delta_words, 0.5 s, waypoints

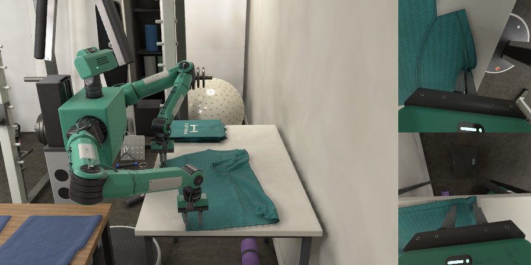R -38 843 1102, 1 100 1, -99 1 -11, 39. L -195 842 1589, 0 100 2, -100 0 -4, 4. Base. Camera 1657, -1 39 92, 100 2 0

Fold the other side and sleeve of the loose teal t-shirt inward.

R right 6 down 3 tipaway 0 close 10 L right 1 down 2 tipaway 0 close 4 B500500500
